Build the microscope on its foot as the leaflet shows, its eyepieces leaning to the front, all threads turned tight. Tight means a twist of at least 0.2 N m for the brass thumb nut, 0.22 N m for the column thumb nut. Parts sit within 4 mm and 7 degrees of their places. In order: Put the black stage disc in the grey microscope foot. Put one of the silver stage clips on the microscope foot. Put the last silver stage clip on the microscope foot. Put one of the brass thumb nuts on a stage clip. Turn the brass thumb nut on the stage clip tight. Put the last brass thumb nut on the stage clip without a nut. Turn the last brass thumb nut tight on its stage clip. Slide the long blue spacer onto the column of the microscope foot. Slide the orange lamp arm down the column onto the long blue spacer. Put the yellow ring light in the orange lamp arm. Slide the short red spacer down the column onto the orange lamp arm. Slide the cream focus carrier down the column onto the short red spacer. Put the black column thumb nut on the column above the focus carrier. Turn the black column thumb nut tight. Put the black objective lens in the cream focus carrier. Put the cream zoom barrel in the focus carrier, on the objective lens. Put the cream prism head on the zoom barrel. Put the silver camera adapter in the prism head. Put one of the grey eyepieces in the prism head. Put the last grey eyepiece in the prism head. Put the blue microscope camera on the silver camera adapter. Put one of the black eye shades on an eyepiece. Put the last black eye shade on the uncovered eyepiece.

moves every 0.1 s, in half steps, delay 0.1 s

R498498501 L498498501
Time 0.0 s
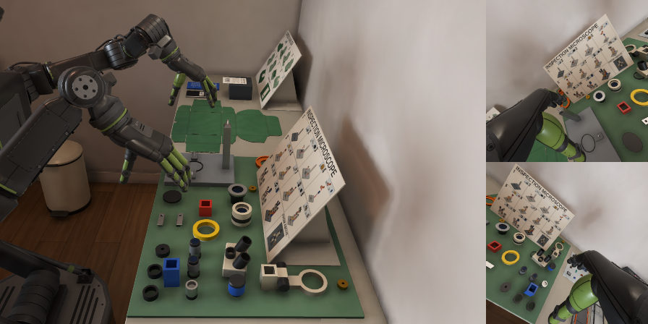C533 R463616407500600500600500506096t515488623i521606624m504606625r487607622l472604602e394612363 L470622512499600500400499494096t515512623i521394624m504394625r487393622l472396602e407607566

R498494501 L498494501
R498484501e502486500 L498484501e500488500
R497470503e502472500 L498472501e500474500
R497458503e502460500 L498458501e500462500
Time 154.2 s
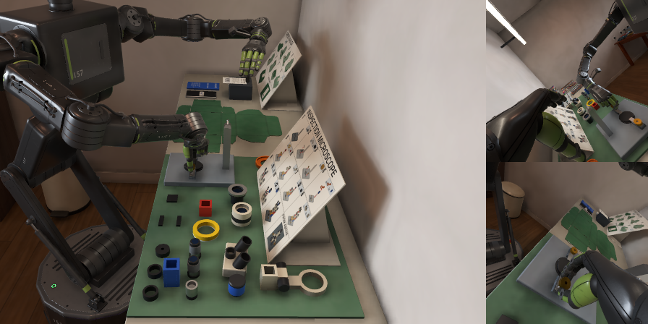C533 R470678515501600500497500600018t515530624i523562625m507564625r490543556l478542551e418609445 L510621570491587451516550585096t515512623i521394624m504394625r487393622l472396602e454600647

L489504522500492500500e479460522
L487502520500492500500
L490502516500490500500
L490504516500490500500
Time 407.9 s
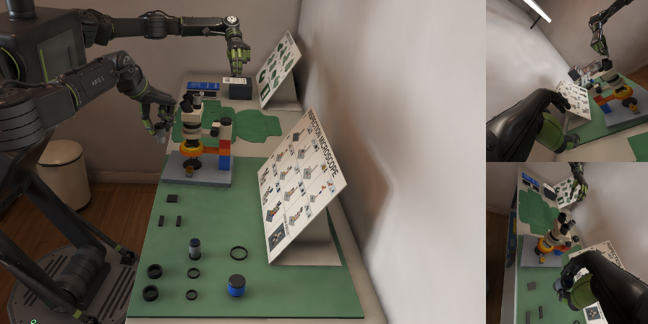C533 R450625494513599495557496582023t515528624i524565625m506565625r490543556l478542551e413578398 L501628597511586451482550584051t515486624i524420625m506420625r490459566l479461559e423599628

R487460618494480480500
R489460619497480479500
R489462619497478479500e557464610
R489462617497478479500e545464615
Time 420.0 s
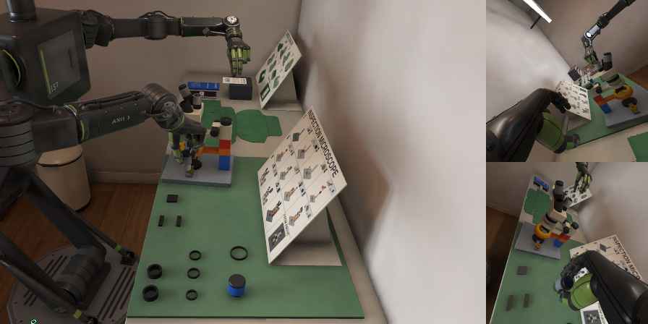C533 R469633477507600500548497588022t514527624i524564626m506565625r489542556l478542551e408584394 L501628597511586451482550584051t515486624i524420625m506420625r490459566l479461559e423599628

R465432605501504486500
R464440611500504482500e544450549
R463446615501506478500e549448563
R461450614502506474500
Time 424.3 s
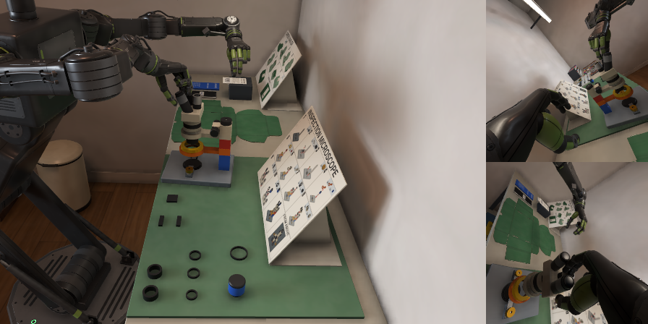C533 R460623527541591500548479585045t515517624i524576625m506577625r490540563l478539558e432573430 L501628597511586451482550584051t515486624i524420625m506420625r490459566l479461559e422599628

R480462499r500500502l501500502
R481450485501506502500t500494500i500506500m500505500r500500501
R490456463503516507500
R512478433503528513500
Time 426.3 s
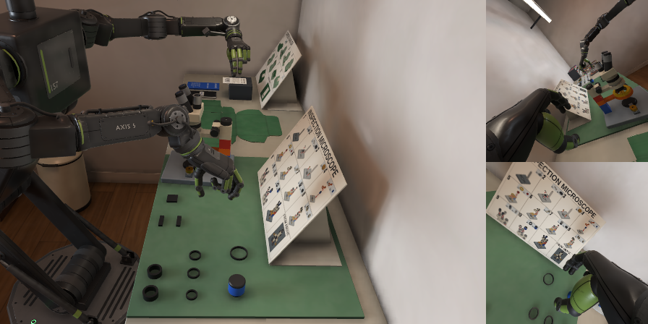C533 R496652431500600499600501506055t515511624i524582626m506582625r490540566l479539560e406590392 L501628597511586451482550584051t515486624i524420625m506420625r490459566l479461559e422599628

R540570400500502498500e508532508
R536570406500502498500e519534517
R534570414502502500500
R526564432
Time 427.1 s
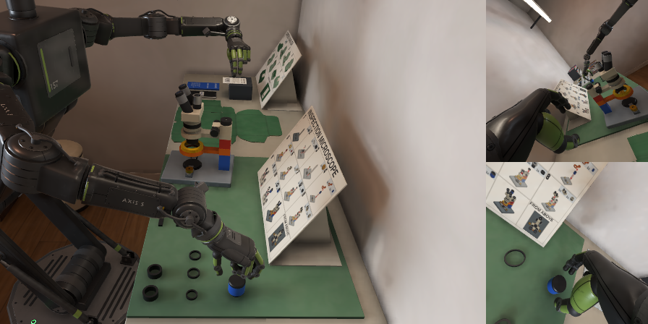C533 R507676405500600500600500503055t515511624i524582626m506582625r490540566l479539560e411603398 L501628597511586451482550584051t515486624i524420625m506420625r490459566l479461559e422599628

hold
R498498500
R502510499
R504528499
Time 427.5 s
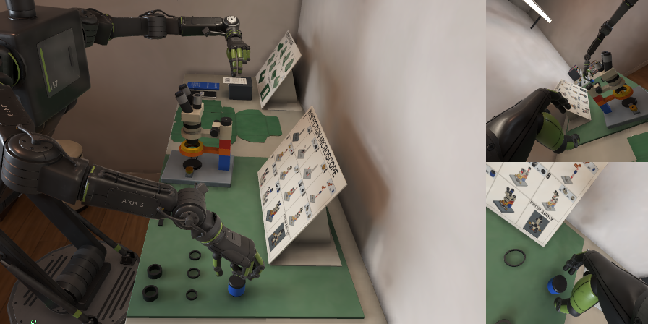C533 R507676405500600500600500503055t515511624i524582626m506582625r490540566l479539560e411604398 L501628597511586451482550584051t515486624i524420625m506420625r490459566l479461559e422599628

R504538499499500498500
R502540499
R499528498
R496512499
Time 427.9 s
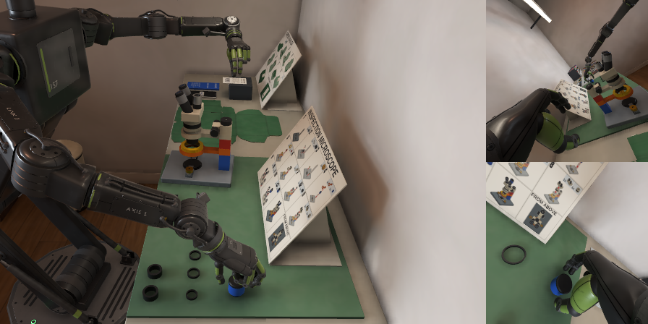C533 R508684404501600500600499503055t515511624i524582626m506582625r490540566l479539560e413609402 L501628597511586451482550584051t515486624i524420625m506420625r490459566l479461559e422599628

R496500499
hold
Rt500513500i500488500m500488500
hold
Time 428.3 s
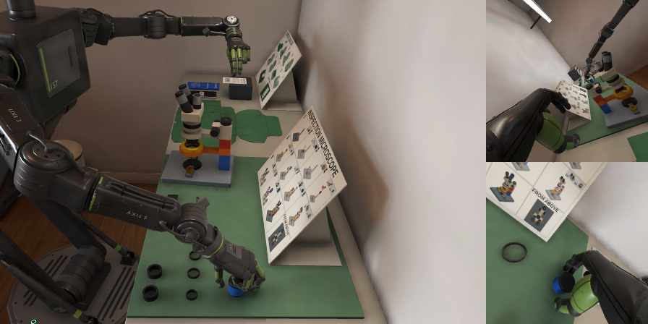C533 R508685404501600500600499503051t515513624i524579626m506580626r490540566l479539560e413609402 L501628597511586451482550584051t515486624i524420625m506420625r490459566l479461559e422599628

Rt500512500i500488500m500488500
Rt500503500i500494500
Rt501503499i499498499m500498499
Rt501510498i499496499m500496498r500500498l500501498
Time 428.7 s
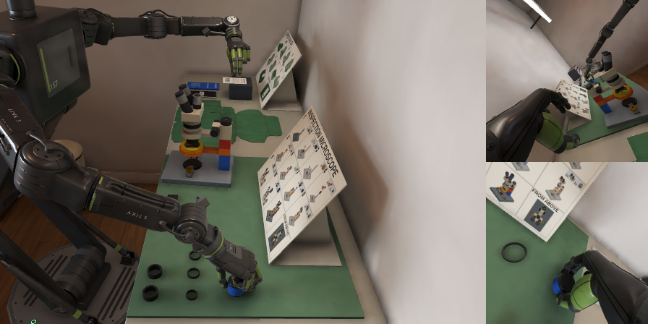C533 R508685404501600500600499503036t515520624i524570626m506570626r490540566l479539560e413609402 L501628597511586451482550584051t515486624i524420625m506420625r490459566l479461559e422599628

Rt502517496i499493498m500494497r500500497l501500497
Rt501517496i499492498m500493497
Rt501518496i499490498m500491498r500500497l501500497
Rr500500497
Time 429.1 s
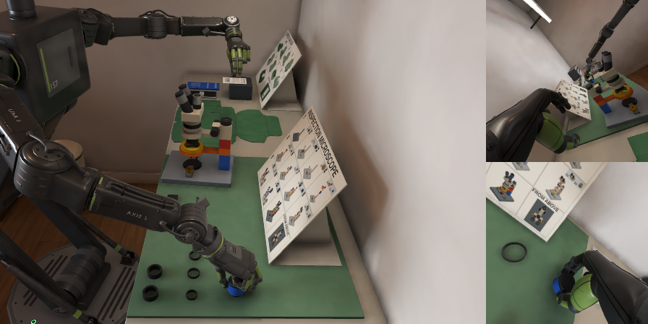C533 R508685404501600500600499503033t515522624i524570625m506570625r490540562l479539556e413609402 L501628597511586451482550584051t515486624i524420625m506420625r490459566l479461559e422599628

Rl500500498
Rm500492497r500500497l500500498
hold
R498484500r500501497l500501498
R498460500
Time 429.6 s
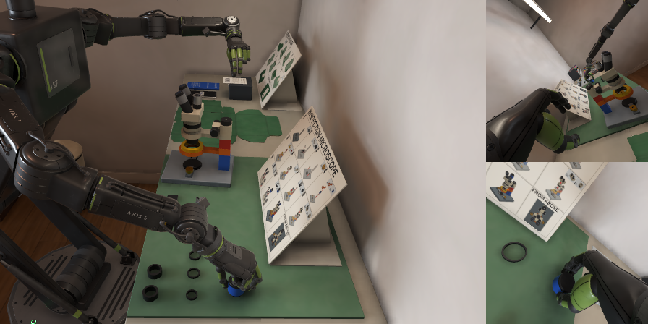C533 R508684404501600500600499503033t515522624i524570626m506570625r490540559l479540553e413609402 L501628597511586451482550584051t515486624i524420625m506420625r490459566l479461559e422599628

R497440503500498500500e494464482
R492432515r500501498l500501499e495458478
R487434538500492500500e490460479
R478442569500484500500e488466483
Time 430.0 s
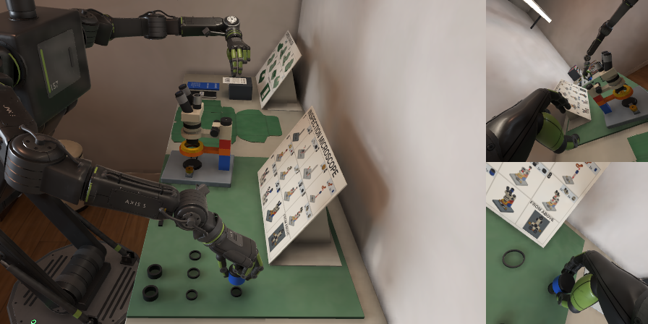C533 R507671408501600499600499506033t515522624i524570626m506570625r490541557l478541552e410600397 L501628597511586451482550584051t515486624i524420625m506420625r490459566l479461559e422600628

R472444592502480500500r499501499l500501499e496468491
R470446602502478500500
R470444604500478500500
R468446603500478502500
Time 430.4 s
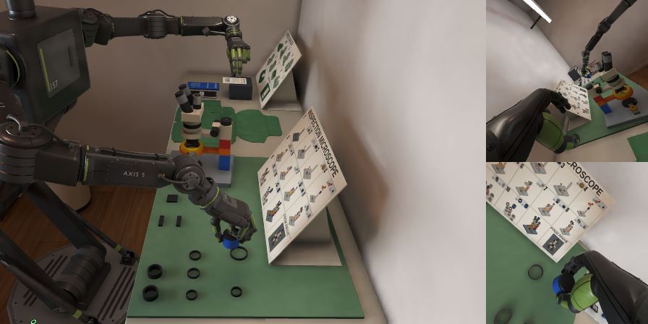C533 R501660430501600500598499522033t515522624i524570626m506570625r490542556l478542551e409594395 L501628597511586451482550584051t515486624i524420625m506420625r490459566l479461559e422599628

R468442603500478500500
R467444605502476500500e519472515 Le502500499
R467444605502476500500
R467444605500476502500
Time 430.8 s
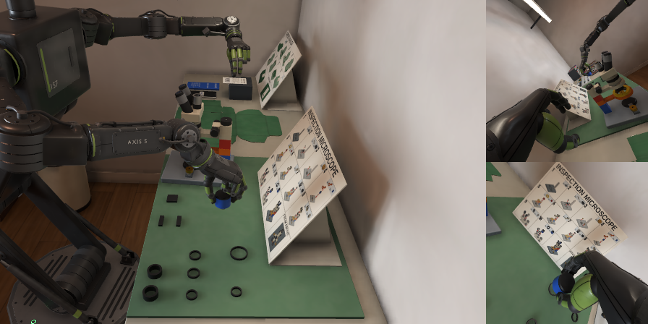C533 R495648453501600500592499538033t515522624i524570626m506570625r490542556l478542551e412588397 L501628597511586451482550584051t515486624i524420625m506420625r490459566l479461559e422599628

R470444604500478500500
R470444604502478500500e531472534
R468444603502478500500e532470538
R468444603500476500500e535472545
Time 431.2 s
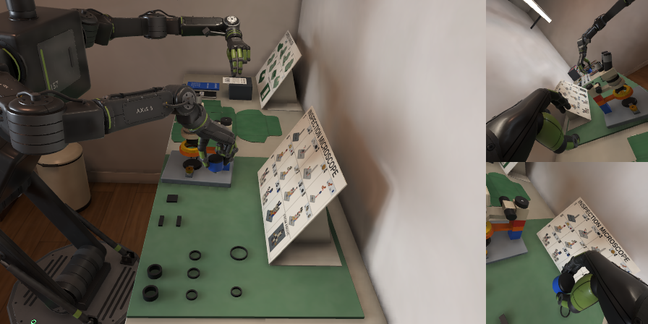C533 R489637476501600500585500553033t515522624i524570626m506570625r490542556l478542551e419582404 L501628597511586451482550584051t515486624i524420625m506420625r490459566l479461559e422599628

R467444605500476500500e537474552
R467442605501478502500e538474558
R468444603502478500500e535472562
R468446603500478500500e533470569
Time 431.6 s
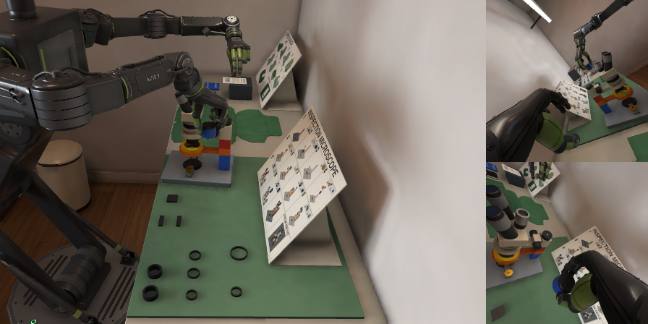C533 R482625499500600500574500567033t515522624i524570626m506570625r490542556l478542551e426576416 L501628597511586451482550584051t515486624i524420625m506420625r490459566l479461559e422599628

R468442603500476500500e530472573
R468442603502476500500e527474576
R469448599502478500500
R470458596500480500500
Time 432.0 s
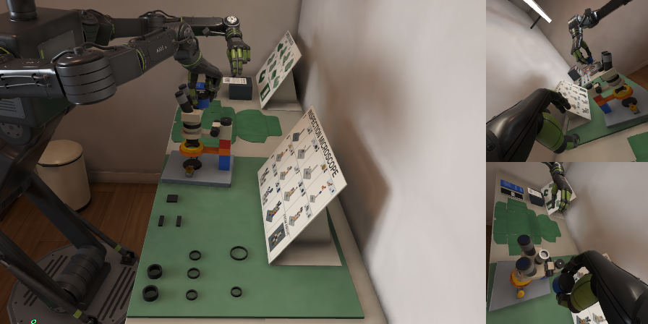C533 R477615519500600500563500578033t515522624i524570626m506570625r490542556l478542551e432570431 L501628597511586451482550584051t515486624i524420625m506420625r490459566l479461559e422599628

R474480576500484500500
R483504547500490498500
R491514521502494499500
R495510503502498500500
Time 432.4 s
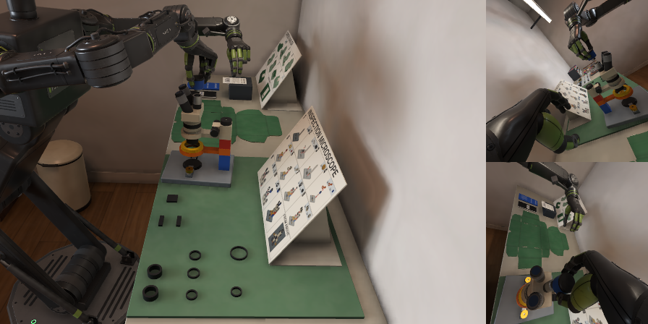C533 R473613534500600499554500584033t515522624i524570626m506570625r490542556l478542551e435570441 L501628597511586451482551584051t515486624i524420625m506420625r490459566l479461559e422599628

hold
R499498498
hold
hold
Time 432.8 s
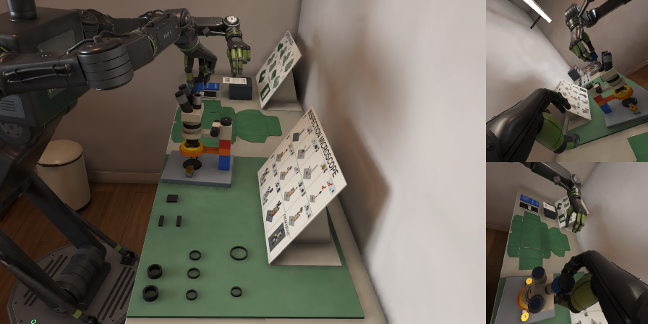C533 R473614534500600500554500584033t515522624i524570626m506570625r490542556l478542551e435571441 L501628597511586451482550584051t515486624i524420625m506420625r490459566l479461559e422599628

R497502497502500499500
R497506495
R497508495
R499508498
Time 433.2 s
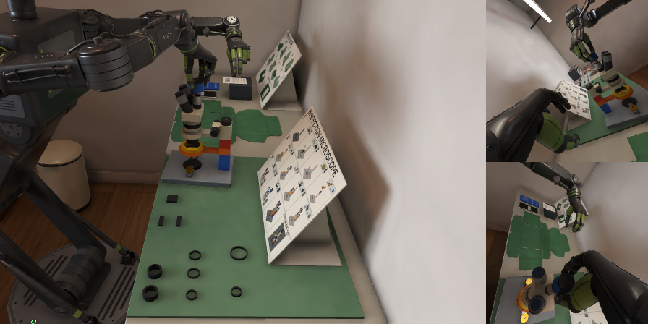C533 R473615533500600501554499584033t515522624i524570626m506570625r490542556l478542551e435572440 L501628597511586451482550584051t515486624i524420625m506420625r490459566l479461559e422599628

R498508500
R496508499
R496508499
R497506497
